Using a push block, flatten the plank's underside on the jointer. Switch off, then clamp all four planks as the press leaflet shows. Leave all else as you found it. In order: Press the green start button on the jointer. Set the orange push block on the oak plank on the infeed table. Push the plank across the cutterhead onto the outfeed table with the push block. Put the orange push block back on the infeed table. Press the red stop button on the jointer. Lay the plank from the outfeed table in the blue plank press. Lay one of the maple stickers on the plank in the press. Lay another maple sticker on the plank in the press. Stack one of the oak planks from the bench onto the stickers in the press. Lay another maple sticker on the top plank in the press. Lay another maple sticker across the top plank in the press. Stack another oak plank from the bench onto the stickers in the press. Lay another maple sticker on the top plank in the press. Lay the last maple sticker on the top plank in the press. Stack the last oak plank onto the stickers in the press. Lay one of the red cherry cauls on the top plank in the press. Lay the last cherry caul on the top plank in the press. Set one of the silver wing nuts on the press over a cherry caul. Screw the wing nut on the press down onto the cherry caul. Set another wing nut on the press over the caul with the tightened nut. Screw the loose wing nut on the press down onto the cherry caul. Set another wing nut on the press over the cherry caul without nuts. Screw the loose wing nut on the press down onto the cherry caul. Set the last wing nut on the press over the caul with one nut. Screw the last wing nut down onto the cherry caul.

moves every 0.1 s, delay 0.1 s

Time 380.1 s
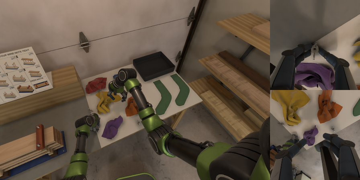C552 R473679369500600501600500493044t500469646i512530647m488530647e530645294 L429740346500600501523500597017t500518646i512484647m488483647e441656248

Lt500500499m500505500
Lm500505500
Lm500505500
Lm500505500
Lt500501500m500505500
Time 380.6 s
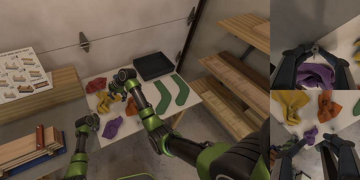C552 R473679369500600501600500493044t500469646i512530647m488530647e530645294 L429740346500600500523500597014t500518645i512485647m488490647e441657248

Lt500498499i500502499m500502499
L501501499t500492498i500506498m500505498
Lt500487495i500510496m500507496
Lm500508496
Lt500489496i500510497
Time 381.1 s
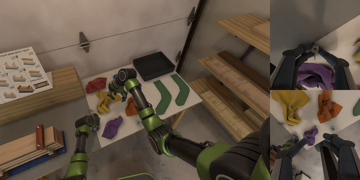C552 R473679369500600500600500493044t500469646i512530647m488530647e530645294 L429740346500600500523500597010t500516644i512486646m488492646e441656248

hold
hold
L498477501500499500500
L494455503500498500500
L482439505500495500500
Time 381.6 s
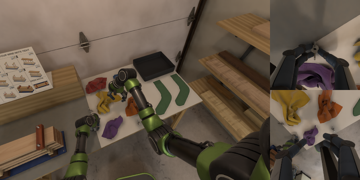C552 R473679369500600500600500493044t500469646i512530647m488530647e530645293 L429735347500600500522500597010t500516644i512486647m488492646e441657247

L471437504500491500500
L458441501500488500500
L449446499499486500500i500511495
L443451495499484500500
L440455492499483500500
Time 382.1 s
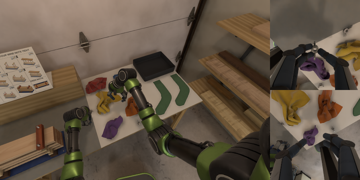C552 R473679369500600500600500493044t500469646i512530647m488530647e530645294 L413712347500600500507500600010t500516644i512486646m488492646e439657248

L438458488500483501500
L437460485500482501500
L437462481500482501500
L437464479500482500500
L437465477500482500500
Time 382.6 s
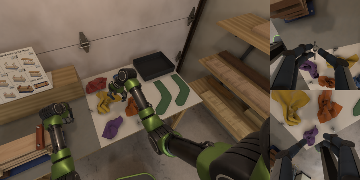C552 R473679369500600501600500493044t500469646i512530647m488530647e530645293 L391698343500600500485500599010t500516644i512486646m488492646e434656250

L437467474500482500500
L438467471500482501500
L442469470499483501500
L458477477499487501500
hold
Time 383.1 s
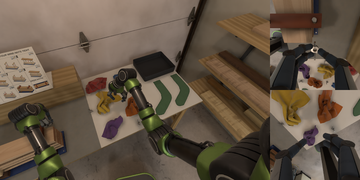C552 R473679369500600501600500493044t500469646i512530647m488530647e531645293 L365685332500600500461500592010t500516644i512486646m488492646e426654253

hold
hold
hold
hold
L493500495
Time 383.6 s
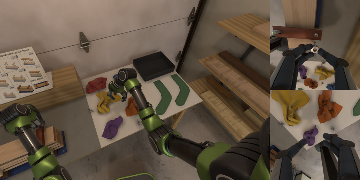C552 R473679369500600501600500493044t500469646i512530647m488530647e530645293 L362684330500600499458500591010t500516644i512486646m488492646e425653253

L485501492
L478501489
L477502488
L484503491
L492505494
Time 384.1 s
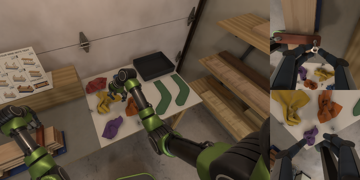C552 R473679369500600501600500493044t500469646i512530647m488530647e531645293 L356685328500600499458500591010t500516644i512486646m488492646e422653253

L498505497i500511496m500506498
L500505498
L501506499
L501505499
L501504499
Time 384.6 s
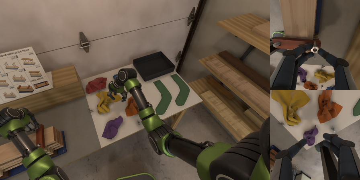C552 R473679369500600501600500493044t500469646i512530647m488530647e530645294 L354687327499600500458500591010t500516644i512486646m488492646e422653253

hold
hold
L501502498
L500501498
L501501497
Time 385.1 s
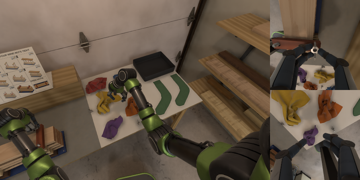C552 R473679369500600501600500493044t500469646i512530647m488530647e530645294 L354687327499600500458500591010t500516644i512486646m488492646e422653253

L502501497
L503501498
hold
L503501500
hold
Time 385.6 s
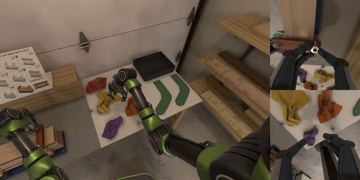C552 R473679369500600501600500493044t500469646i512530647m488530647e530645294 L354687327499600500458500591010t500516644i512486646m488492646e422653253

L503501501
L502501501
L501501501
L500501500
L499501499
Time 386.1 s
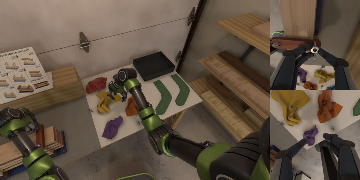C552 R473679369500600501600500493044t500469646i512530647m488530647e530645294 L354687327499600499458500591010t500516644i512486646m488492646e422653253

hold
L500501498
hold
L501501498
L502502499
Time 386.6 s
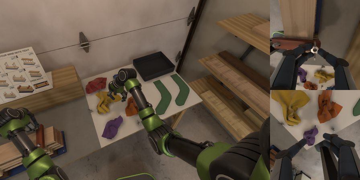C552 R473679369500600501600500493044t500469646i512530647m488530647e530645294 L354687327500600500458500591010t500516644i512486646m488492646e422653253

hold
L502503499
hold
hold
L500502498
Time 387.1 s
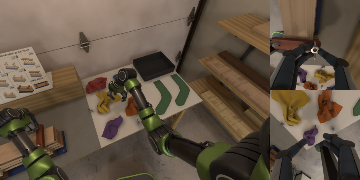C552 R473679369500600501600500493044t500469646i512530647m488530647e530645294 L354687327499600500458500591009t500516644i512486646m488492646e422653253

L499501497
L500501496
L502501496
L503501497
L504501498500500500500
